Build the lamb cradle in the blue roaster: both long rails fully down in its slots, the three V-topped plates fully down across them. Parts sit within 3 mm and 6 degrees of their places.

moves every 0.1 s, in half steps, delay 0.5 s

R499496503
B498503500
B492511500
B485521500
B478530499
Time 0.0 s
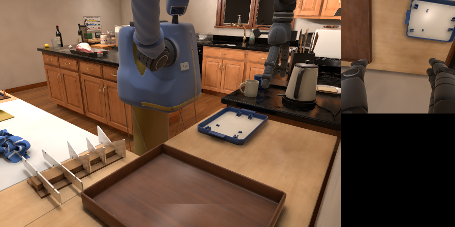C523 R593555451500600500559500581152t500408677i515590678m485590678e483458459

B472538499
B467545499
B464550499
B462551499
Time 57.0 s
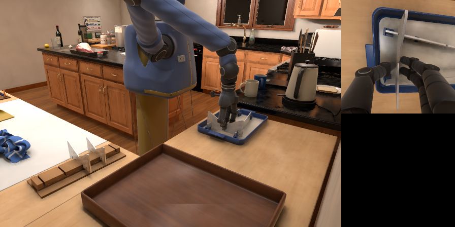C523 R571626503506600507562491578010t500483676i515516678m485515678e471482505

R494434501
R478426494
R452424481
R428436470
R412458462
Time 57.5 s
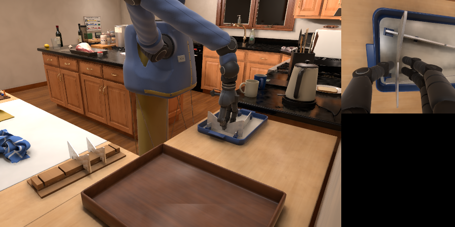C523 R571624503506600507562491578020t500478676i515521678m485521678e471481506

R403478458
R402490457499502503500
R400496458
R400498458
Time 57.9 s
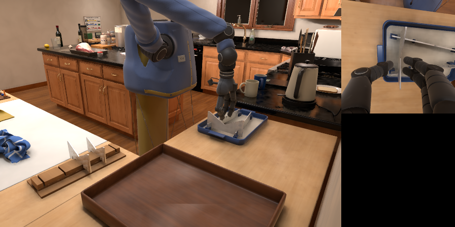C523 R566609501506600507562490578023t500477676i515523678m485522678e460476510

R399498456498502504500
R399498456
R397498457499502503500
R397498457499502503500
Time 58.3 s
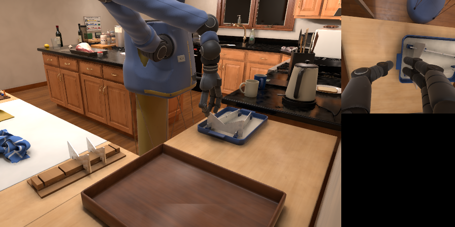C523 R546603491507599508563490577024t500477676i515523678m485522678e439480514

R399498456498502504500
R399496456498502504500
R397496457498502504500
R397498457498502504500
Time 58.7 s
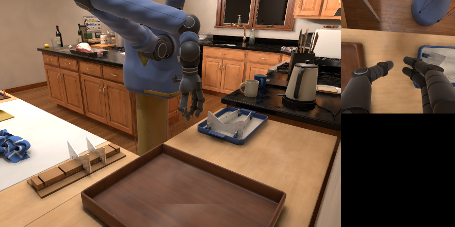C523 R524603481507600507564490576024t500477676i515523678m485522678e421487518

R397498455
R399498456499502503500
R399496456
R397496457498502504500
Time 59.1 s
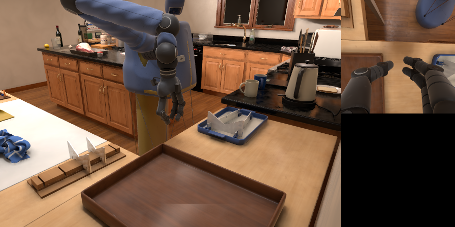C523 R503603472507600507565490575024t500477676i515523678m485522678e407490525

R397496457497504502500
R398496459
R397498457
R399498456499502503500
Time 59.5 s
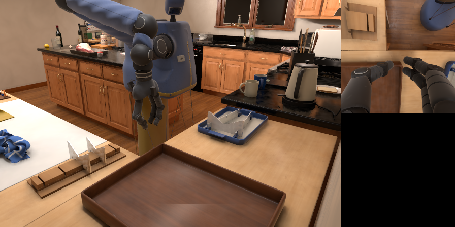C523 R481604462506600507566490575024t500477676i515523678m485522678e400489532

R400500458
R401504459
R408508463
R419514466
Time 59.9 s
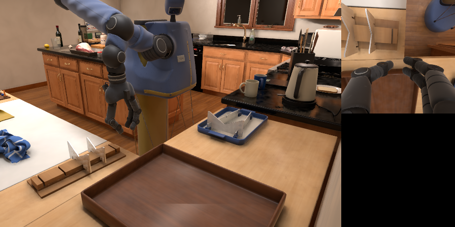C523 R459603452506600506567491573024t500477676i515523678m485522678e396486538

R440518474
R464522486
R484516495
R494504501497502502500
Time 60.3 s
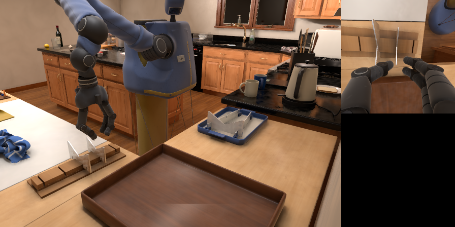C523 R437604442506600507568491573024t500477676i515523678m485522678e396485538

hold
hold
R502498503
hold
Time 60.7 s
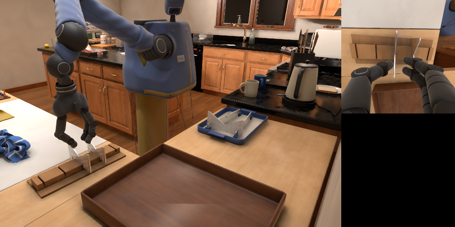C523 R423609435506600507568491573024t500477676i515523678m485522678e397488536

hold
R502498503
hold
hold
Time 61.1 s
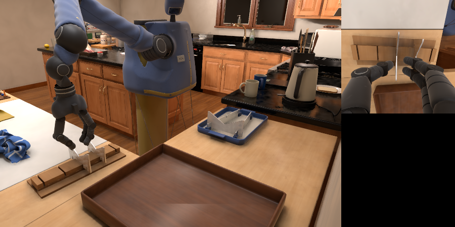C523 R423610435505600505569493572024t500477676i515523678m485522678e396488536

R499496503
hold
hold
hold
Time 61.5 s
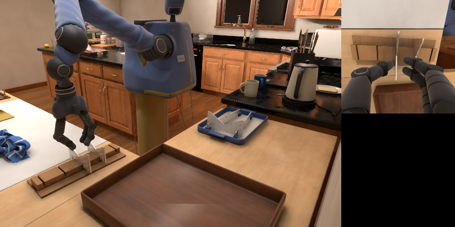C523 R423610435505600505569493572024t500477676i515523678m485522678e396488536

hold
hold
hold
hold
R498494504
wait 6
R499508503
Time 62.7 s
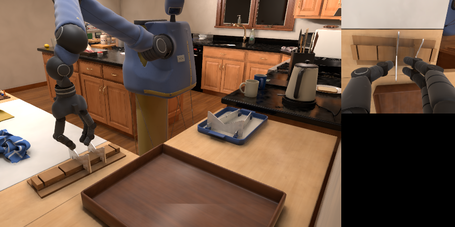C523 R423610435505600505569493572024t500477676i515523678m485522678e396488536

R499520503t500503500i500496500m500495500
R500536500t500504500i500495500
R498544501501498502500t500501500i500499500m500499500
R499546503t500506498i500495498m500495498
R501540502500500500500t500502500i500498500m500499500
R499528503t500506498i500495499m500494498
R500518504t500511496i500491497m500490497
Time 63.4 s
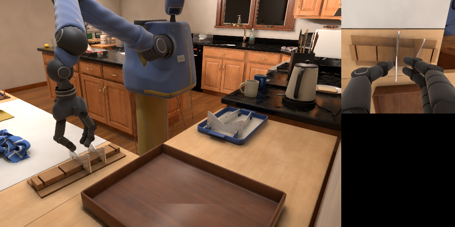C523 R423612435505600505569492572022t500477676i515522678m485522678e396489536

R500506504t500498501i500501501m500501501
hold
Rt500492503m500506502
Rt500501502i500497501m500496501
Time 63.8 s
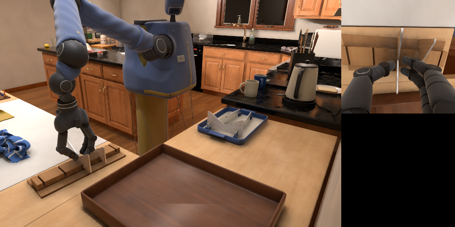C523 R423622435505600506568492573012t500482675i515517677m485517677e395495532

Ri500495500m500495500
Rt500504501i500494500m500494500
Rt500505500i500494500m500494500
Rt500506500i500495500m500495500
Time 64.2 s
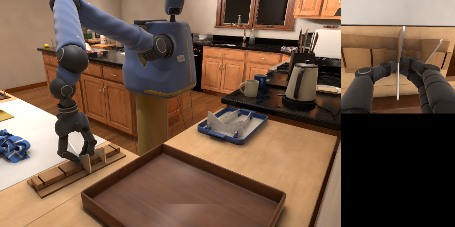C523 R422625435505600506568492573008t500484675i515515677m485515678e395496532

Rt500501499i500499499m500498499
Rt500511495i500491496m500491496
Rt500521488i500483491m500483491
Rt500528484i500477489m500477488
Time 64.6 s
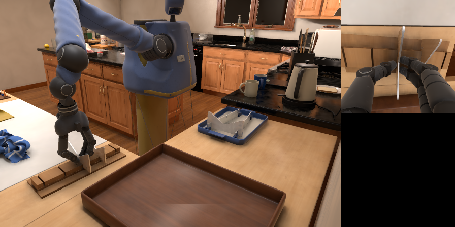C523 R422625435505600506568493573005t500485677i515512678m485512678e395496532

Ri500478489
hold
hold
R501486502
